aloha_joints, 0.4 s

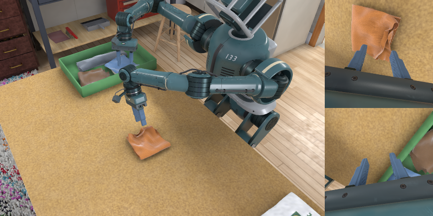R joints 121 75 -109 113 -75 85 -12, 414 -320 163, 15 19 -97, 77 -64 -1, 46. L joints 103 -12 -112 57 -76 99 64, 492 -22 83, 0 41 -91, 0 -91 -41, 50. Torso joints 279. Base. Camera 871 787 999, -37 -62 -69, -86 51 1
[1.795, -0.209, -1.962, 0.994, -1.327, 1.722, 1.120, 0.46, 2.119, 1.310, -1.894, 1.975, -1.305, 1.478, -0.217, 0.42, 0.279, 0.000, 0.000, 0.000]

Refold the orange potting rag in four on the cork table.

[1.796, -0.181, -1.921, 1.018, -1.341, 1.720, 1.126, 0.46, 2.119, 1.310, -1.894, 1.975, -1.305, 1.478, -0.217, 0.42, 0.279, 0.000, 0.000, 0.000]
